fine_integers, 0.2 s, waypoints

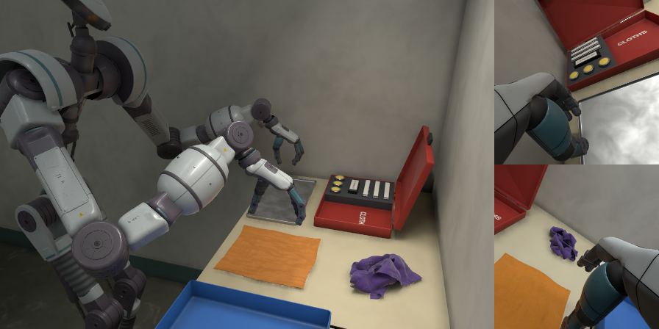R 695 -15 207, 0 0 -100, 100 0 0, 119, tips 21 -14 152, 30 130 154, 6 130 155. L 569 627 110, 0 -1 -100, -97 -25 0, 44, tips 21 -26 153, 30 -90 155, 6 -90 154. Base. Camera 974 -1063 802, -30 87 -38, 94 33 0
69529,-1529,20715,-22215,-22203,9,11900,2126,-1358,15191,2996,12958,15361,573,13025,15452,56939,62744,11017,24797,-19197,58,4383,2137,-2601,15315,2990,-9018,15489,619,-9028,15417,0,0,0

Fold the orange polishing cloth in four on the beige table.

69467,-1529,20764,-22221,-22209,-8,11900,2126,-1058,15291,2996,12658,15461,573,12725,15452,57049,62448,11017,24800,-19198,64,4392,2066,-2624,15319,2993,-9084,15494,624,-8952,15419,6,0,2
